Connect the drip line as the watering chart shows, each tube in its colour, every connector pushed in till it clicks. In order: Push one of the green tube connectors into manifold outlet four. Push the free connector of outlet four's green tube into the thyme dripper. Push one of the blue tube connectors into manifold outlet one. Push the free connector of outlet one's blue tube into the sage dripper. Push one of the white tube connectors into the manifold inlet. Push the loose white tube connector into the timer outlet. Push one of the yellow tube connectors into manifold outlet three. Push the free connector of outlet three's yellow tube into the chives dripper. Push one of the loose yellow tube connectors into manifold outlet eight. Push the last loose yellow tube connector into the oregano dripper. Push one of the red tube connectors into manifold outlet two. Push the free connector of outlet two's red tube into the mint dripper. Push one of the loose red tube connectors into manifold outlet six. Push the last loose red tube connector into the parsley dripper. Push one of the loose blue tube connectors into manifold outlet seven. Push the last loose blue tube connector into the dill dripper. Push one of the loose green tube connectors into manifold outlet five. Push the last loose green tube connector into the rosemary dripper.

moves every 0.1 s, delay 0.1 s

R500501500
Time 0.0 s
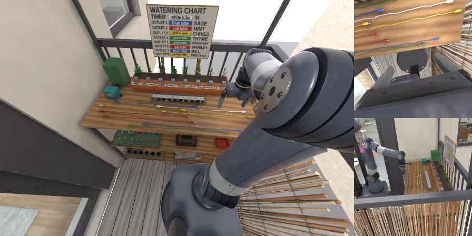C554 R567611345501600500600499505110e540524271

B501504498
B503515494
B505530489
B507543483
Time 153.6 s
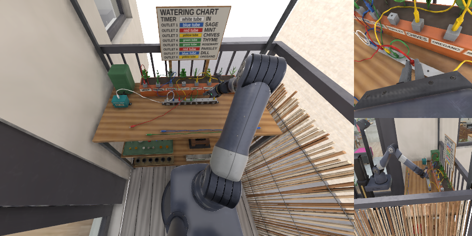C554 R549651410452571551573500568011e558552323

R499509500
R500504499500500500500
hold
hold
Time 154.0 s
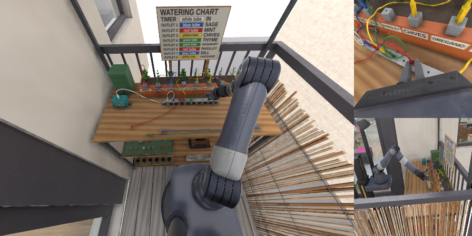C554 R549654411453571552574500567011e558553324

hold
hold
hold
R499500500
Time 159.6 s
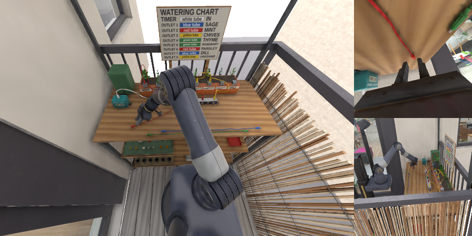C554 R432663357434571474536500407026e500560323

hold
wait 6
R494505497500499500492
R488511495
R484516493500498500500
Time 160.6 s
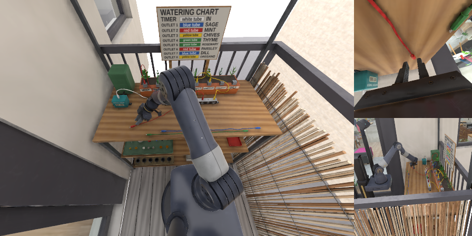C554 R429665356434571474537500407018e498561324

R484518493
R489515495
R496510498
R501505500
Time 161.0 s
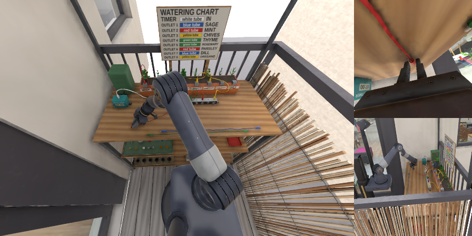C554 R424670354435571473538500408018e494566325

hold
hold
hold
R501503500500500500482
hold
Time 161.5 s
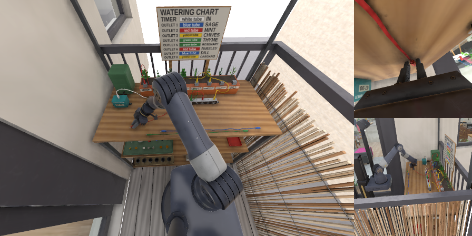C554 R424671354434570473538500408017e494566325

hold
hold
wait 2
R501490498501500496500
R502477498503499492500
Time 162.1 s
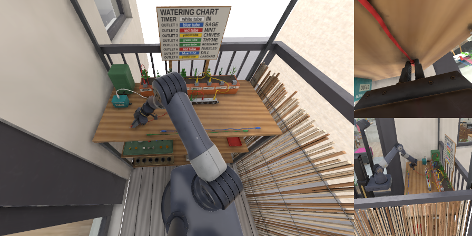C554 R424670354434571473538500408012e494565324

R503467502505499488500
R505467505506500486500
R505478504504500490500
hold
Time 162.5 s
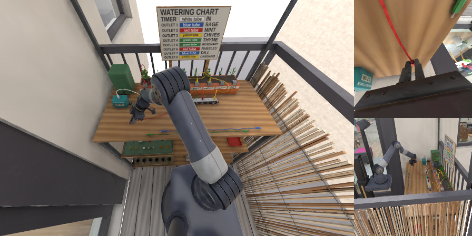C554 R426657356449583479538500408012e496555316

hold
hold
R506493504501499498500
R514484508503497494500
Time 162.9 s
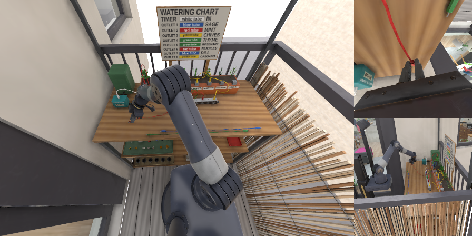C554 R427656356450584479539500408012e496555316

R524471515505495490500
R533461520506493487500
R540454524508492485500
R543451526509491483500
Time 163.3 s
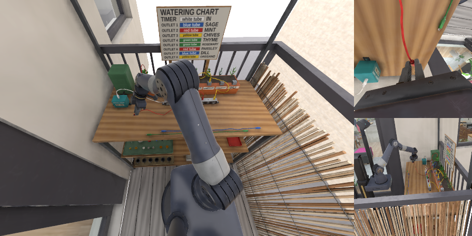C554 R440640364468593483547501412012e502548312

R543450527510491483500
R543450528510491483500
R543452529511491483500
R544456532511491484500
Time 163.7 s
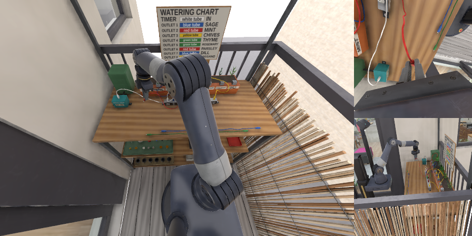C554 R458618376493600496558501419012e507544309

R544466540512492484500
R543477547512493485500
R542485552512494485500
R543490556513494485500
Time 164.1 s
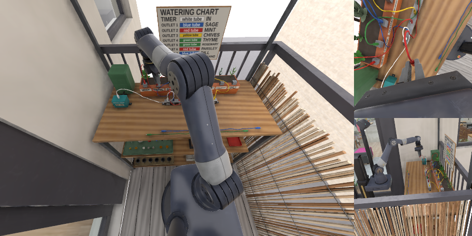C554 R477606395515598513566500425012e508546314

R543491559514494485500
R543491558514494486500
R542493556514494487500
R540497553514494488500
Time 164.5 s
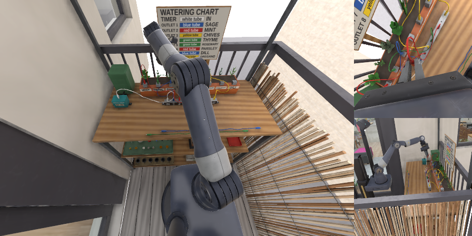C554 R497602423534587536573500432012e510554323

R535511544512495489500
R530527531511495490500
R524544519509495492500
R520554510508496494500
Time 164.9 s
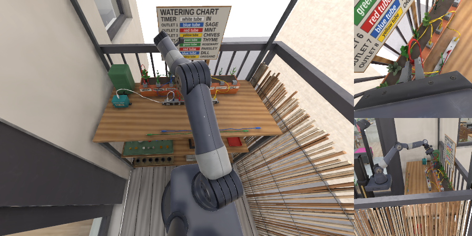C554 R509615435542576550577500436012e513557327

R515556505506497496500
R511548502505497497500
R507533501
R503520500
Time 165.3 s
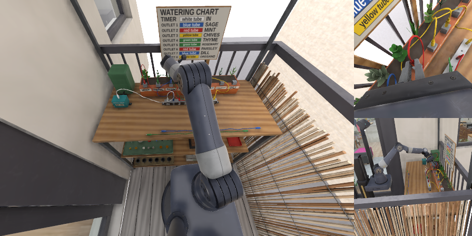C554 R513631437543571556579500439012e514560330

R501509499500500500500
hold
hold
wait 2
R500505499
